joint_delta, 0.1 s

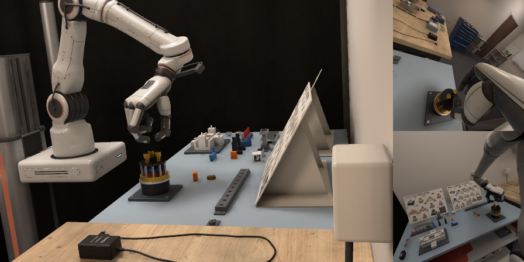R joints 15 12 109 -66 91 97, 467 -263 152, -2 -5 -100, -54 -84 6, 8, tips 24 45 154, 25 88 156, 9 61 105, -14 57 94, -30 56 84. Torso joints 506. Base. Camera 937 -1484 424, -26 95 -19, 96 25 -9

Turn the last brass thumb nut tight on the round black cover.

R501515494513544533501t500500500i500499500m500500499r500500500l500500499 B500500500
